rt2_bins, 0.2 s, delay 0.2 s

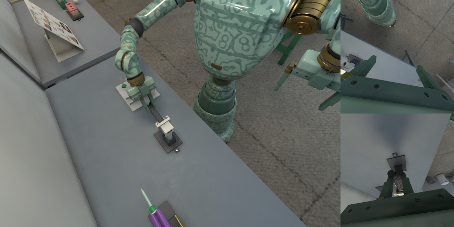R 542 -99 151, 13 47 -87, -96 27 0, 23. L 338 334 338, 0 0 -100, 0 100 0, 110. Base. Camera 773 239 736, -37 -36 -85, -61 79 -7

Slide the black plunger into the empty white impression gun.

0 129 131 129 128 128 128 255 128 128 128 128 128 128 0 128 128 128
